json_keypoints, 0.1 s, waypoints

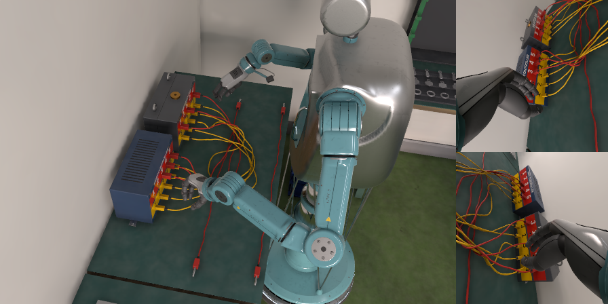R 417 -201 935, 34 -14 -93, 66 74 13, 22, tips 15 28 125, 24 65 125, 7 66 125. L 415 298 935, 33 13 -93, -65 75 -13, 22, tips 15 -28 124, 24 -65 125, 6 -65 126. Base. Camera 181 1093 2048, 11 -67 -73, -98 -19 3
{"right": {"points": [375.3, -184.8, 1046.3, 402.6, -216.8, 931.9, 430.4, -185.4, 937.6], "thumb": [14.7, 28.0, 124.6], "index": [23.8, 65.2, 125.2], "middle": [6.5, 65.5, 125.2]}, "left": {"points": [375.1, 282.0, 1047.4, 401.6, 313.6, 932.7, 428.7, 282.2, 938.0], "thumb": [14.9, -28.5, 124.4], "index": [24.0, -65.4, 125.2], "middle": [6.3, -65.1, 125.5]}, "base": [0.0, 0.0, 0.000]}

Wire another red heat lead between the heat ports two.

{"right": {"points": [364.4, -226.9, 1038.0, 381.2, -259.7, 921.8, 415.8, -235.7, 927.8], "thumb": [14.9, 28.1, 124.6], "index": [23.9, 65.3, 125.2], "middle": [6.7, 65.8, 125.2]}, "left": {"points": [363.4, 325.3, 1038.0, 380.5, 357.4, 921.8, 414.1, 333.3, 927.6], "thumb": [14.8, -28.6, 124.4], "index": [24.0, -65.3, 125.2], "middle": [6.3, -65.0, 125.6]}, "base": [-0.1, -0.1, 0.000]}
